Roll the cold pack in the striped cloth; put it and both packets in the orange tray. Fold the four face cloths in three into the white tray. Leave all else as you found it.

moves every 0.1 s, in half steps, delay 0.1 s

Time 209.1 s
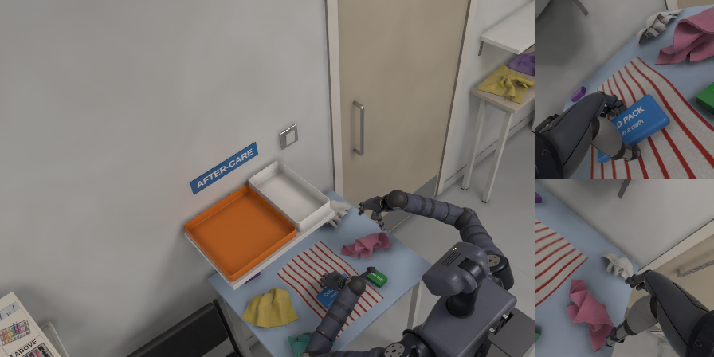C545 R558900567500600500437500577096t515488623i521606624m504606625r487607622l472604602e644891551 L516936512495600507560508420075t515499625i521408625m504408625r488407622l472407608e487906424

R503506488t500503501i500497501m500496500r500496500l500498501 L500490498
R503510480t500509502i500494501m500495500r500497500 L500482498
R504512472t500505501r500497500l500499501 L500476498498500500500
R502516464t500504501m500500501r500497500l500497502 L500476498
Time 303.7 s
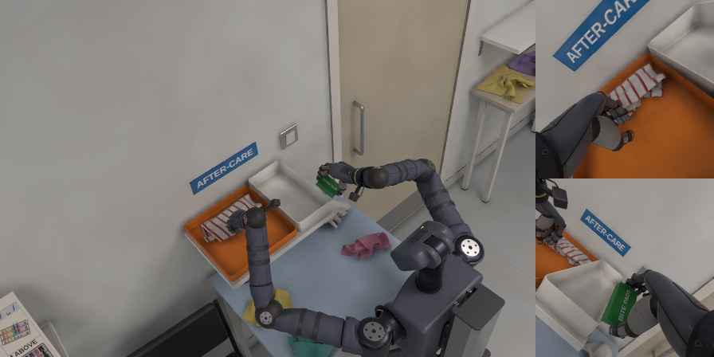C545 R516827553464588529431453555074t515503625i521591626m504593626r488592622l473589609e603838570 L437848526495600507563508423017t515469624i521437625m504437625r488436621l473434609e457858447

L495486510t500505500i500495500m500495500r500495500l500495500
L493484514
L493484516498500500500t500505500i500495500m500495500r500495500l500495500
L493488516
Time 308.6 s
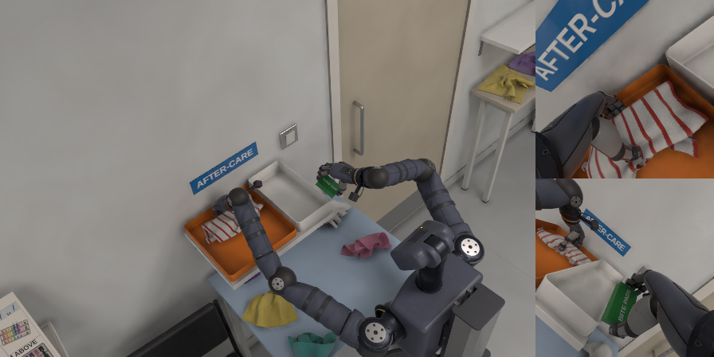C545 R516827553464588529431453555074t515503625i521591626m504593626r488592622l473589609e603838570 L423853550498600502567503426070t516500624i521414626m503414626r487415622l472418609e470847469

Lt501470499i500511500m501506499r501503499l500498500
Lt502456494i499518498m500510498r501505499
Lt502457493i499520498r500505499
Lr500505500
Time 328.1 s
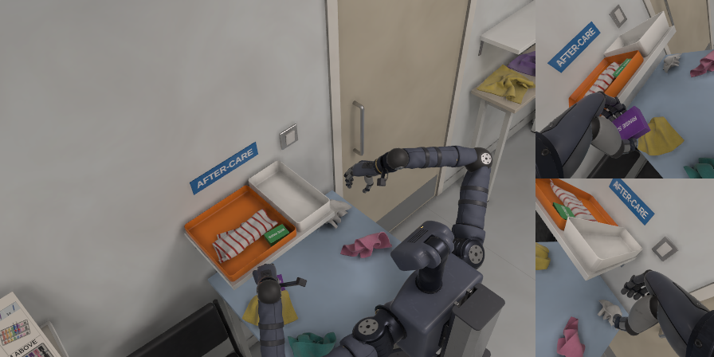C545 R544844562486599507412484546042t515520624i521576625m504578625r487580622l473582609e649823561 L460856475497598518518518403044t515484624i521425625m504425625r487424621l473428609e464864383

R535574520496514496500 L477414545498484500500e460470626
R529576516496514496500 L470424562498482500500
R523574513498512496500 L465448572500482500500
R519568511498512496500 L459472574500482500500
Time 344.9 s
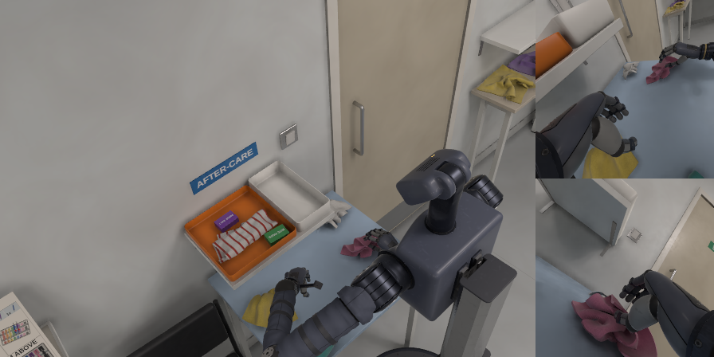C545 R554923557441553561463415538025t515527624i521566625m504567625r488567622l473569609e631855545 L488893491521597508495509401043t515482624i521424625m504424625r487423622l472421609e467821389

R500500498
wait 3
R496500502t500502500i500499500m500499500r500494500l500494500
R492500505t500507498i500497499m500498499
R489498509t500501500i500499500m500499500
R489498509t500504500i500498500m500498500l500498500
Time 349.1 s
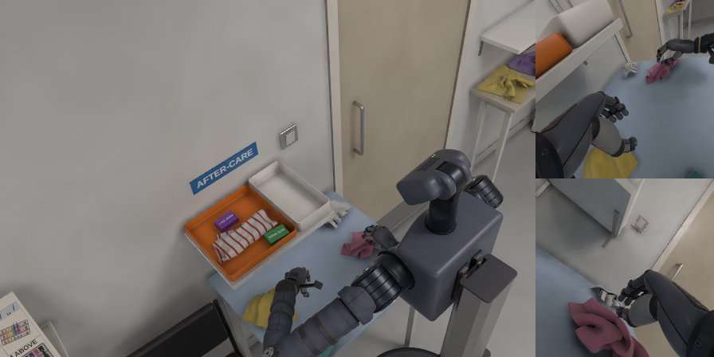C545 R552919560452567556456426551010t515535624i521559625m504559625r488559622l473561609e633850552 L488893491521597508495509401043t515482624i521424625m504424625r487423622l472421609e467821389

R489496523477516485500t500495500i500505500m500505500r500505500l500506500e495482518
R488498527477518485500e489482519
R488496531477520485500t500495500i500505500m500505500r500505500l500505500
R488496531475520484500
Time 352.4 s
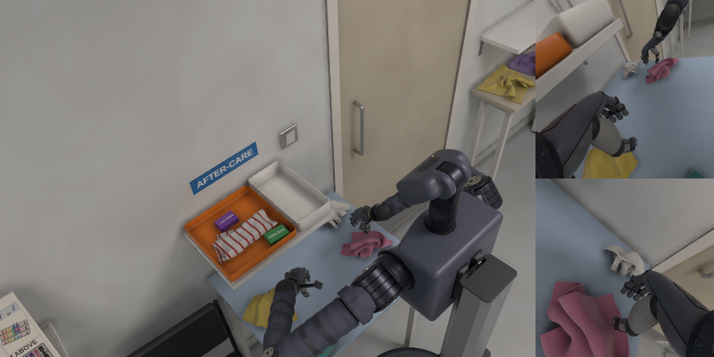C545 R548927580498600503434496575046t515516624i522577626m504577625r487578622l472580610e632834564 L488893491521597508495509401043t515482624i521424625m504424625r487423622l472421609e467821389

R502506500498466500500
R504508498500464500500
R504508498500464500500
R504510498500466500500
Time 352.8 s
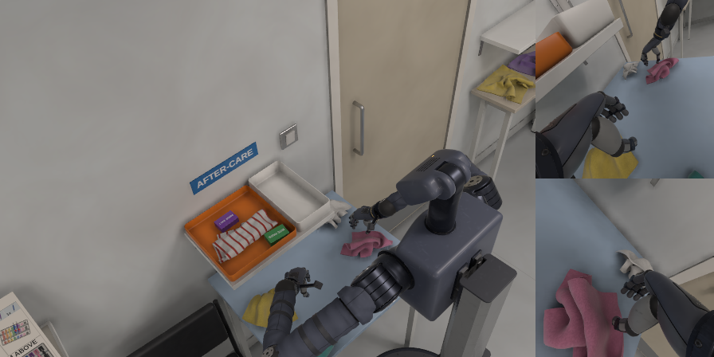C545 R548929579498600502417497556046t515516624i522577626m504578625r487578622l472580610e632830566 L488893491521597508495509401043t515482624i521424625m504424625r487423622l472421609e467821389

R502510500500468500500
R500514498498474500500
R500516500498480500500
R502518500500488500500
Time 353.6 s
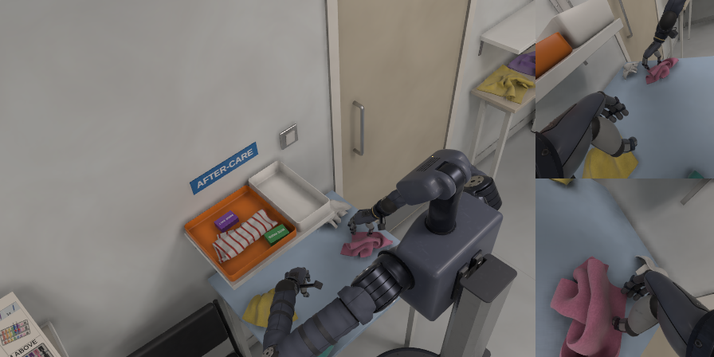C545 R549936579497600501404497528046t515516624i522577626m504578625r487578622l472580610e627829567 L488893491521597508495509401043t515482624i521424625m504424625r487423622l472421609e467821389

R502508500
R502508500
hold
hold
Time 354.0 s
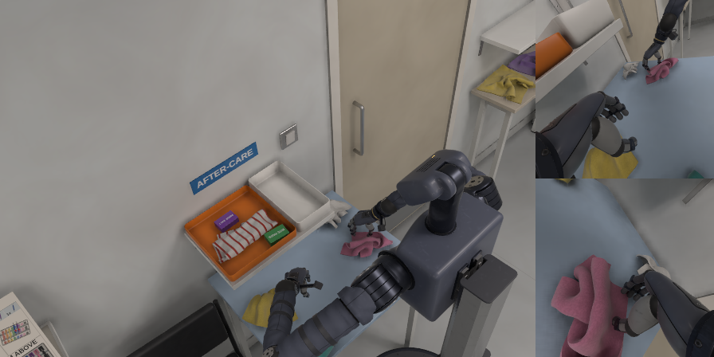C545 R549937579497600501404497527046t515516624i522577626m504578625r487578622l472580610e627830567 L488893490521597508495509401043t515482624i521424625m504424625r487423622l472421609e467821389

R502506500500500500500t500502500i499498500m500498500r500498500l500499500
Rt500504500m500499500r500494500l500494500
Rt500508500i500496500m500498500
Rt500512499i500494499m500497500r500496500l500495500
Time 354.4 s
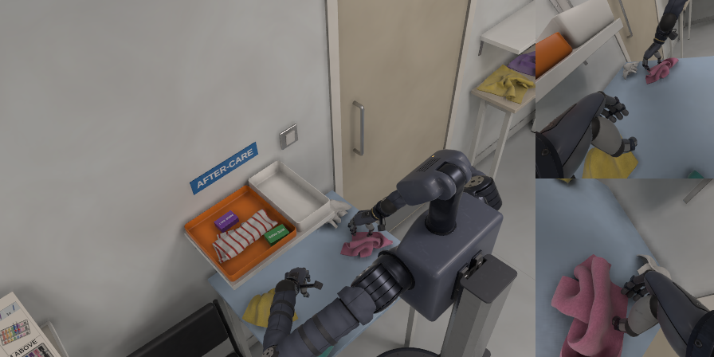C545 R549937579498600501404498527044t515517624i521576625m504576625r487575622l472578610e626830567 L488893490521597508495509401043t515482624i521424625m504424625r487423622l472421609e467821389

Rt500512498i500494499r500497500l500497500
Rt501511498i500495499m500496499r500496500l500496500
R500504500500500502500t501508499i500496500m500496500r500496500l500496500
Ri500497500
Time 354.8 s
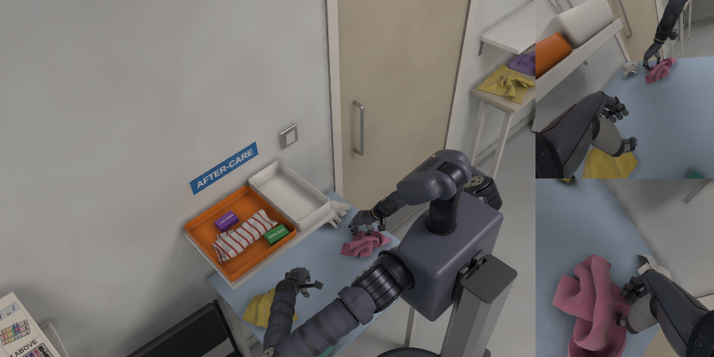C545 R549937579498600501404498527029t515528623i521569625m504573625r487570622l472572610e627830567 L488893491521597508495509401043t515482624i521424625m504424625r487423622l472421609e467821389

Rt500504500i500496500m500497500r500497500l500497500
R500504500502500502500t500504499i500496499m500496499r500497500l500497500
R500504500t500504499i500496499r500496500l500496500
Rm500497500
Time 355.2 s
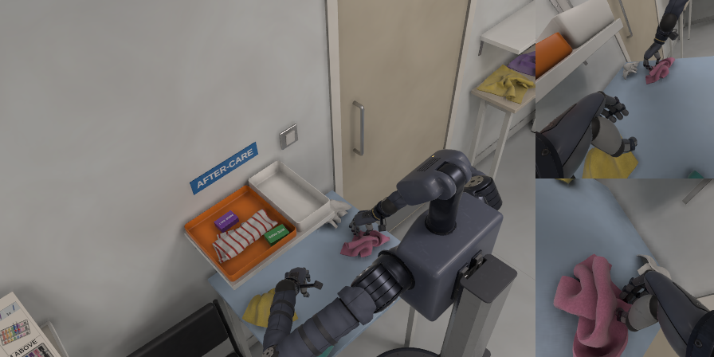C545 R549937579497600501404496527019t516533622i521565624m504568625r487566622l472568610e628831567 L488893491521597508495509401043t515482624i521424625m504424625r487423622l472421609e467821389

R500502500500500502500t500503500
R500502500i500498500r500499500l500499500
Rt500503500m500498500r500498500l500498500
R500502500502500502500i500498500
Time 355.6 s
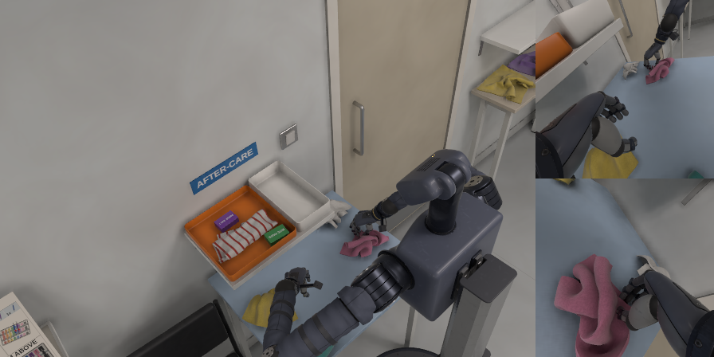C545 R549937579496600501404495527014t516535622i521562624m504566625r488563622l472565610e628832566 L488893491521597508495509401043t515482624i521424625m504424625r487423622l472421609e467821389

R500504500502500504500t500503500i500497500m500497500r500498500l500498500
R502504500t500503500r500498500l500498500
R502504500500502504500t500504500i500497500m500498500r500498500l500498500
R502504500502502504500t500504499m500498499r500498500l500498500
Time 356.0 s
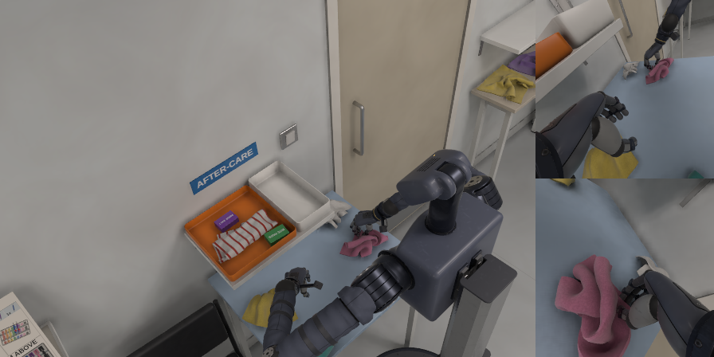C545 R549937579494600502404494527009t516537622i521560624m504563625r488560622l473563610e630833565 L488893491521597508495509401043t515482624i521424625m504424625r487423622l472421609e467821389

Rt501504499i500497500m500497500r500497500l500497500
Ri500497499
Rt500503499
Rt500504499i500496499m500498500r500499500l500499500
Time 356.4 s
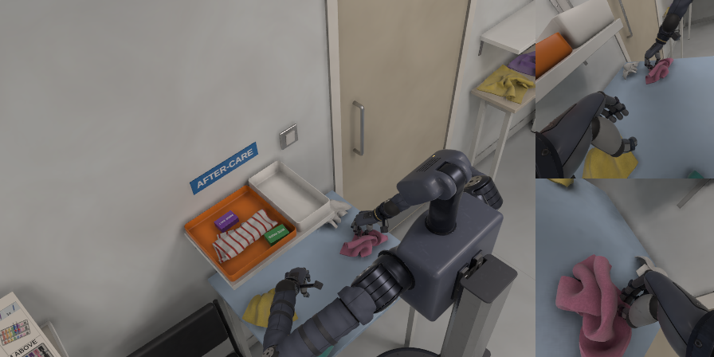C545 R549937579492600503404492527005t516539622i521558624m504560625r488557622l473559610e632835564 L488893491521597508495509401043t515482624i521424625m504424625r487423622l472421609e467821389

hold
Rr500499500l500499500
Rt500505499r500498500l500498500
Rm500498499
Ri499496499
hold
Ri500495499
R500502500t501505499
R500500500l500499500
R500500500t501506498m500498499r500499500
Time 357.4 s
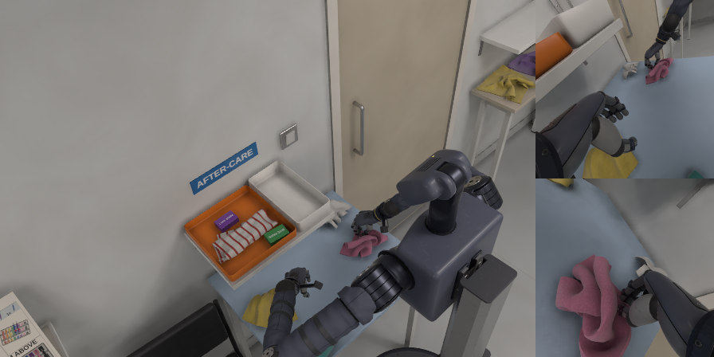C545 R549937579492600503404492527004t516540623i521558625m504559624r488555622l473557610e632834564 L488893491521597508495509401043t515482624i521424625m504424625r487423622l472421609e467821389

R500500500i499494498m500497500
R500498500
Rr500499500l500499500
R500498500t501507498
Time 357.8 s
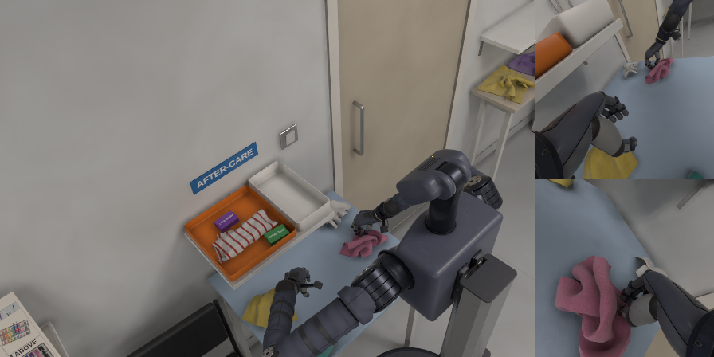C545 R549936579492600503404492527003t515540623i521557625m504558625r488554622l473556610e632834564 L488893491521597508495509401043t515482624i521424625m504424625r487423622l472421609e467821389

R500498500
R500496500
R500494500
R500490500i500494498r500499500
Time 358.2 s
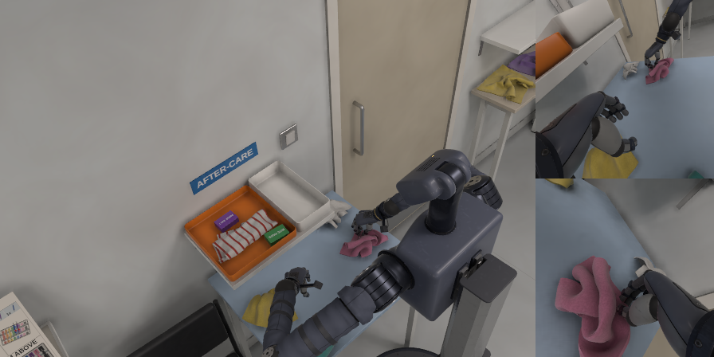C545 R549936579492600503404492528003t515540623i521557625m504558625r488553622l473555610e632834564 L488893491521597508495509401043t515482624i521424625m504424625r487423622l472421609e467821389

R500486500
R500484500
R500482500
R500480500
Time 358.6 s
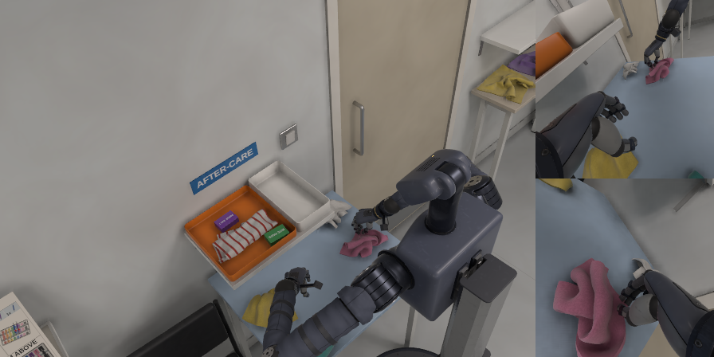C545 R549933579492600503404492528003t516540623i521557625m504558625r488552622l473555610e633832566 L488893491521597508495509401043t515482624i521424625m504424625r487423622l472421609e467821389

R500478500
R500476500
R500478500
R500488498
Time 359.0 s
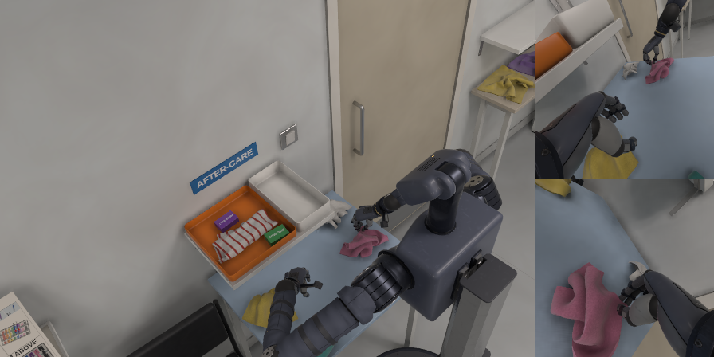C545 R549928579492600503404492528003t516540623i521557625m504558625r488552622l473555610e634828567 L488893491521597508495509401043t515482624i521424625m504424625r487423622l472421609e467821389

R500496500
hold
hold
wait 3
Re506508494
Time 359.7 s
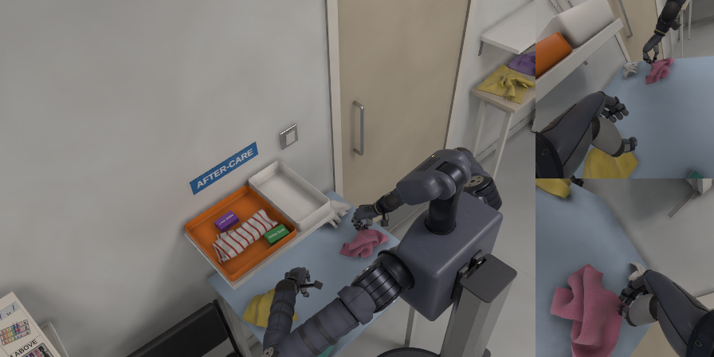C545 R549927579492600503404492528003t516540623i521557625m504558625r488552622l473555610e635827568 L488893491521597508495509401043t515482624i521424625m504424625r487423622l472421609e467821389

Re513516491
Re515518489
Re515518487
Re515518485
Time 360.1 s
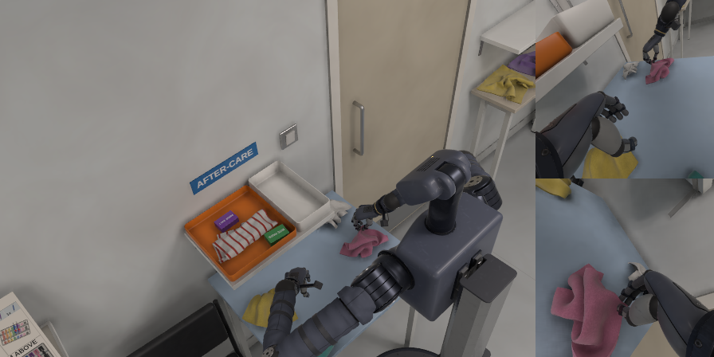C545 R549927579492600503404492528003t516540623i521557625m504558625r488552622l473555610e637829567 L488893491522597508495509401043t515482624i521424625m504424625r487423622l472421609e467821389

Re515520485
Re515522485
Re515524483
Re515524479
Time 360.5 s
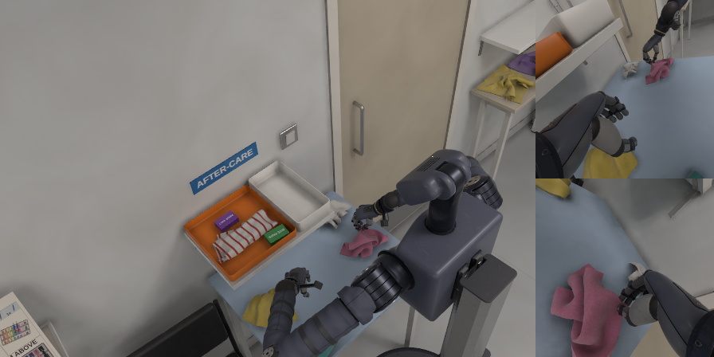C545 R549927579492600503404492528003t516540623i521557625m504558625r488552622l473555610e640833563 L488893491521597508495509401043t515482624i521424625m504424625r487423622l472421609e467821389

Re513526477
Re514528475
Re514532473
Re512532471
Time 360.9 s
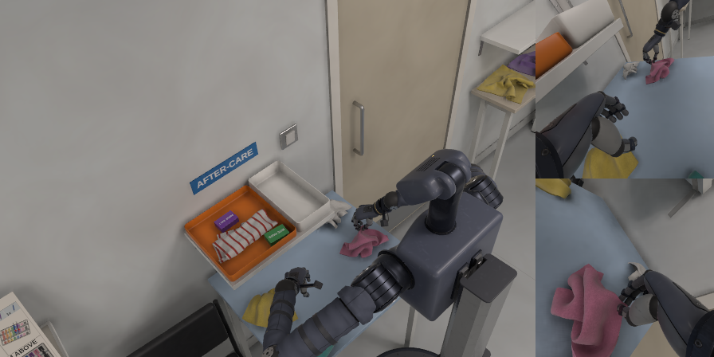C545 R549927579492600503404492528003t516540623i521557625m504558625r488552622l473555610e643839559 L488893491521597508495509401043t515482624i521424625m504424625r487423622l472421609e467821389

Re510534467
Re508536464
R500500500e506536462
R500492498500498500500e506522474
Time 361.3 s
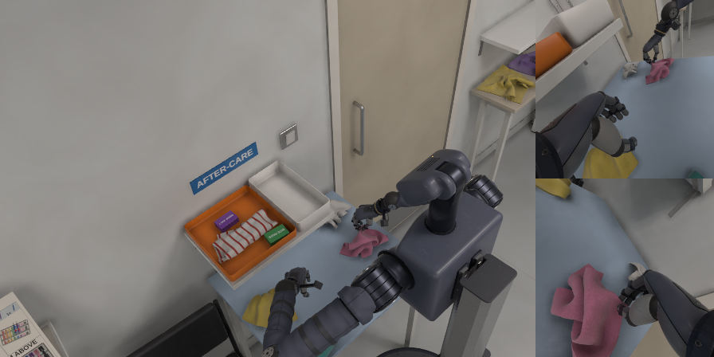C545 R549927579492600503404492528003t516540623i521557625m504558625r488552622l473555610e645846552 L488893491521597508495509401043t515482624i521424625m504424625r487423622l472421609e467821389

R502482496500496500500e510500495
R506464494500490500500e517482511
R511444491500486498500
R513434487498484496500m501498499
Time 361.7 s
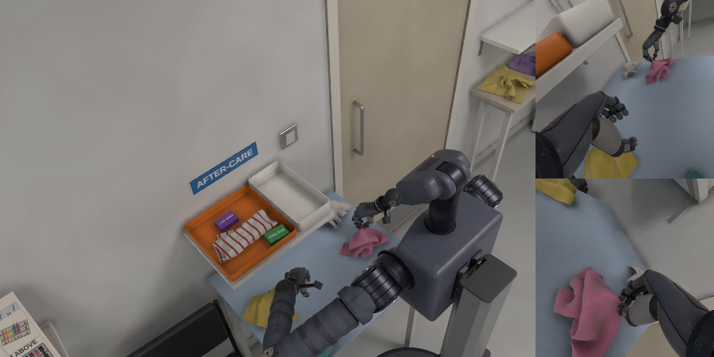C545 R550921578492600502403492522003t516540623i521557625m504557625r488552622l473555610e648847550 L487893491521597508495509401043t515482624i521424625m504424625r487423622l472421609e467821389

R517432485498482496500
R517430483498480498500
R519432481498478498500m500498499
R519434481498478496500
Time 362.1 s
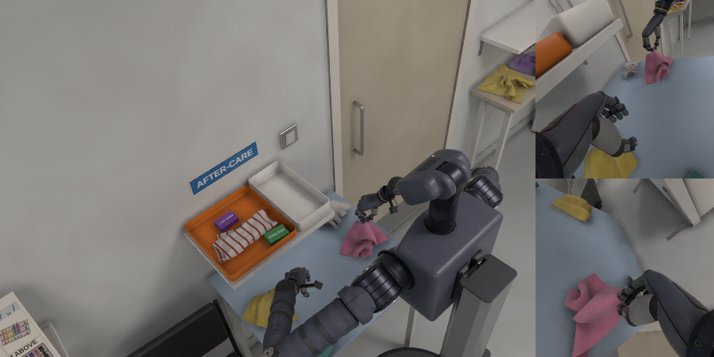C545 R554906574494600501401494509002t516540623i521557625m504557625r488552622l473555610e654839554 L488893491522597508495509401043t515482624i521424625m504424625r487423622l472421609e467821389

R521434481500476496500
R523434479500476498500
R525436478498476498500
R528438474498474496500
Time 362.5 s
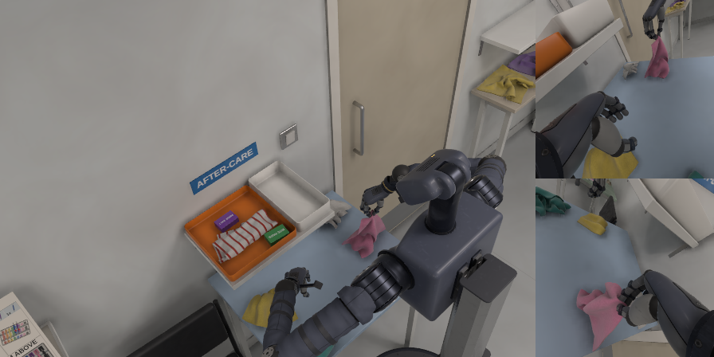C545 R559892570496600501400496491002t517540623i521557625m504557625r488552622l473555610e660830558 L488893491522597508495509401043t515482624i521424625m504424625r487423622l472421609e467821389

R530438474498474496500
R532438472500474498500
R532440472500472498500
R532446472498472496500
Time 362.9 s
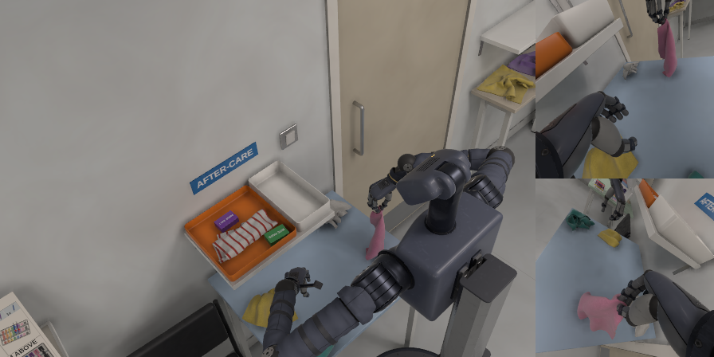C545 R566878564498600501404498471002t517540623i521557625m504557624r488552622l473555610e665821559 L488893491522597508495509401043t515482624i521424625m504424625r487423622l472421609e467821389

R530452474498476496500
R521464481500482498500
R513478489500488500500
R506490494
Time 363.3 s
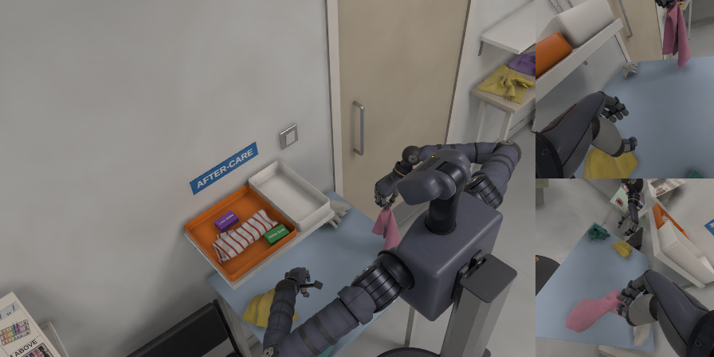C545 R571869559500600501410500456002t517540623i521557625m504556624r488552622l473555610e669815559 L488893491521597508495509401043t515482624i521424625m504424625r487423622l472421609e467821389

R504496498498498500500
hold
hold
hold
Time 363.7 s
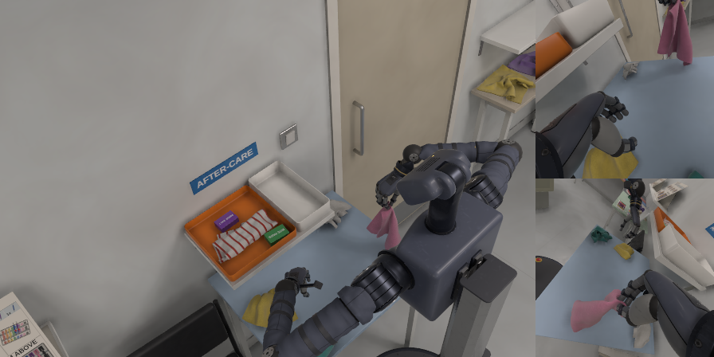C545 R572868559500600500411500455002t517540623i521557625m504556624r488552622l473555610e670814559 L488893491521597508495509401043t515482624i521424625m504424625r487423622l472421609e467821389

hold
hold
hold
hold
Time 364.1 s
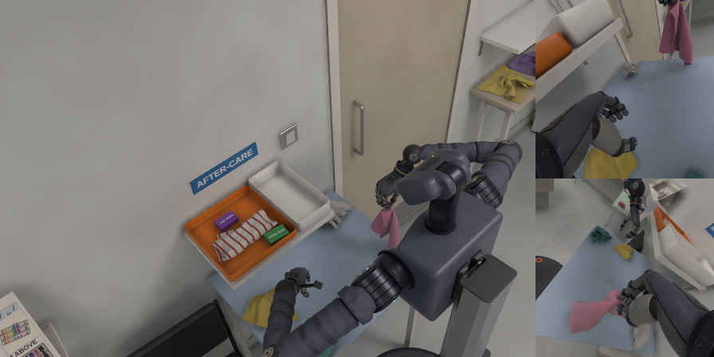C545 R572868559500600500411500455002t517540623i521557625m504556624r488552622l473555610e670814559 L488893491521597508495509401043t515482624i521424625m504424625r487423622l472421609e467821389

hold
hold
hold
hold
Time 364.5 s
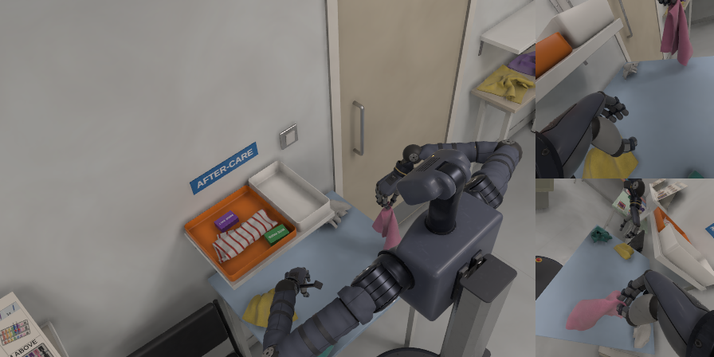C545 R572868559500600500411500455002t517540623i521557625m504556624r488552622l473555610e670814559 L488893491521597508495509401043t515482624i521424625m504424625r487423622l472421609e467821389

hold
hold
hold
hold
